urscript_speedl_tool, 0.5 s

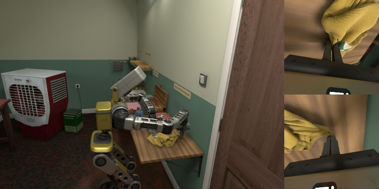R 347 766 1256, -1 100 0, 98 1 21, 2. L 122 791 1307, 10 91 -41, 19 -42 -89, 5. Base. Camera 1570, 1 31 95, 100 -3 0

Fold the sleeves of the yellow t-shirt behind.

speedl(in_tool([0.048, 0.017, 0.013, -0.01, 0.00, 0.00]), a=5) # right
rq_move(255) # right
speedl(in_tool([0.000, 0.000, 0.000, 0.00, 0.00, 0.00]), a=5) # left
rq_move(255) # left
set_base([0.000, 0.000, 0.000])
